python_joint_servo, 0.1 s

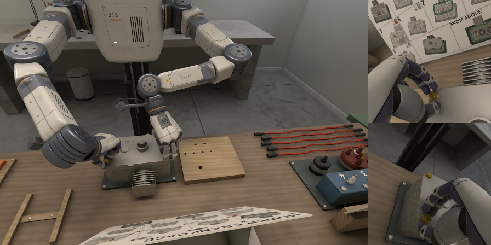R joints 80 8 -97 39 119 -105 -132, 561 -86 116, -6 1 -100, -96 26 6, 19, tips 15 30 124, 24 64 125, 7 64 125, -10 40 66, -22 39 60. L joints 72 29 -90 105 33 -94 102, 560 101 118, 5 2 -100, -91 -42 -5, 17, tips 15 -31 124, 23 -63 126, 6 -63 125, -10 -40 66, -22 -39 60. Torso joints 784. Base. Camera 991 80 604, -76 14 -63, 16 99 3
right.servo_j([1.396, 0.134, -1.685, 0.686, 2.082, -1.838, -2.304])
right.gripper.move(0.019)
right.move_thumb(0.015, 0.030, 0.124)
right.move_index(0.024, 0.064, 0.125)
right.move_middle(0.007, 0.064, 0.125)
right.move_ring(-0.010, 0.040, 0.066)
right.move_little(-0.022, 0.039, 0.060)
left.servo_j([1.252, 0.507, -1.576, 1.837, 0.577, -1.640, 1.784])
left.gripper.move(0.017)
left.move_thumb(0.015, -0.031, 0.124)
left.move_index(0.023, -0.063, 0.126)
left.move_middle(0.006, -0.063, 0.125)
left.move_ring(-0.010, -0.040, 0.066)
left.move_little(-0.022, -0.039, 0.060)
torso.move(0.784)
base.move(0.000, 0.000, 0.000)

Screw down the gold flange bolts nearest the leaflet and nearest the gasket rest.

right.servo_j([1.392, 0.124, -1.687, 0.664, 2.078, -1.840, -2.316])
right.gripper.move(0.014)
right.move_thumb(0.015, 0.035, 0.124)
right.move_index(0.024, 0.059, 0.125)
right.move_middle(0.007, 0.060, 0.125)
right.move_little(-0.021, 0.039, 0.059)
left.servo_j([1.247, 0.504, -1.583, 1.825, 0.572, -1.632, 1.780])
left.gripper.move(0.012)
left.move_thumb(0.015, -0.035, 0.124)
left.move_index(0.023, -0.057, 0.126)
left.move_middle(0.006, -0.058, 0.125)
left.move_little(-0.021, -0.038, 0.059)
